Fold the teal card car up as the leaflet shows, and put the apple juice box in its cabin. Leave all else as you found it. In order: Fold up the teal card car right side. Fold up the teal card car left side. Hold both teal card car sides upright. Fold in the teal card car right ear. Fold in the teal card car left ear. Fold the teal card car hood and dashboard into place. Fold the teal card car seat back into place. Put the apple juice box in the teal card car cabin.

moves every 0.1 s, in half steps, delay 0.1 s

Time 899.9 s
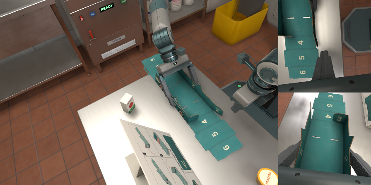C552 R528670364528577442410500456121e518613488 L566659340494599513589499546000e625595267

L492568521
L488558508
L479538494
L468520485501500502500
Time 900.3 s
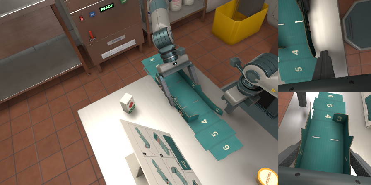C552 R528670364528577442410500456121e518613488 L564669343494599512590500544000e622601269

L463506478
L461500479
L461498485
L460498494
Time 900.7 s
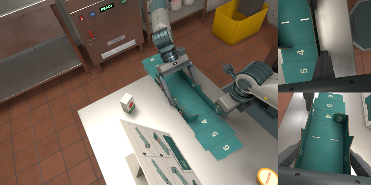C552 R528670364528577442410500456121e518613488 L558670340494599513590500544000e620602270

L458498506
L455496517
L454496528
L455496536e454498532
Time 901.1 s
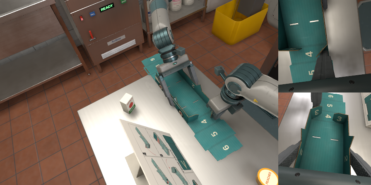C552 R528670364528577442410500457121e518613488 L551670341494599513590500544000e614602274

L459498543e453498535
L465498546e453498537
L482498540
L499498528
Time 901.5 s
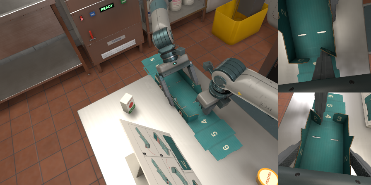C552 R528670365528577442410500456121e518613488 L543670348494599513590500544000e607601279

L514498516
L519500513
hold
L508498504
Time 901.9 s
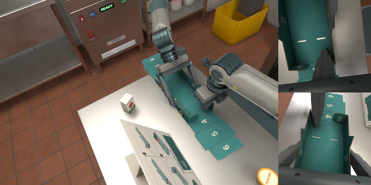C552 R528670365528577442410500456121e518613488 L545670351493599512590500544000e607602279

L497494497
L489488493
L484470491
L485450486
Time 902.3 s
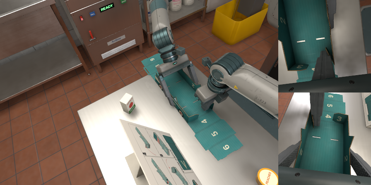C552 R528670365528577442410500456121e518613488 L544669350494599513590500544000e606601280

L495420478
R502500499 L506400468502498499500
R502492499497500499500 L518402452508486497500
R502482499495500497500 L525420437513472496500e555464456
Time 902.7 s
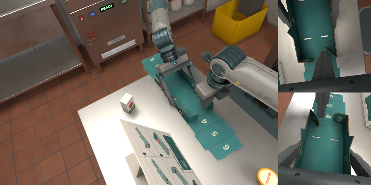C552 R528670365528577442410500456121e518613488 L543656346494599513590500544000e609593277

R502472499491500497500 L531444422517464494500e572482449
R503468501490500495500 L535460415519460494500e585488444
R503468503490500495500 L537474410519460494500e590502447
R501470502490500495500 L536484406519458494500
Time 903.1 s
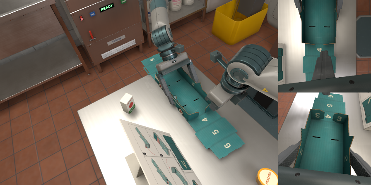C552 R528666365530573439410500456121e518613491 L548647333493597521578492561000e623590267

R501478502 L536492406519460494500
L536500406518460492500
L536504406518460492500
L536508406518458492500
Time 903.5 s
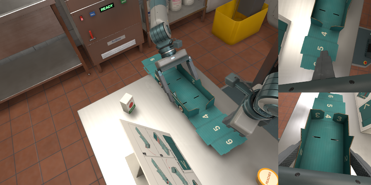C552 R528663365531570436410500456121e519613492 L555646315490594531559480578000e639593260

L537514408519458494500
L534522411519460494500e582514479
L530538418519460494500
L524554433519460494500
